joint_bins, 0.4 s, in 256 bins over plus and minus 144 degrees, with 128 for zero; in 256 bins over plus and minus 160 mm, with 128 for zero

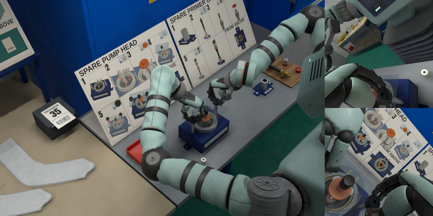R joints 116 53 -94 121 95 -90 130, 477 -68 134, -1 0 -100, 100 -9 -1, 24, tips 13 22 104, 20 58 106, 5 58 106. L joints 83 38 -50 79 155 -119 -33, 479 54 134, 0 -1 -100, 69 72 0, 23, tips 13 -22 104, 20 -57 106, 5 -58 106. Torso joints 227. Base. Camera -151 780 1160, 51 -48 -71, -70 -71 -3

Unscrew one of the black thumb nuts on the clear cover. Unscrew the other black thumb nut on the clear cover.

122 133 133 129 122 138 105 12 133 160 108 126 107 120 127 109 118 124 132 131 136 116 140 139 8 134 93 103 125 150 118 127 150 118 129 128 128 128
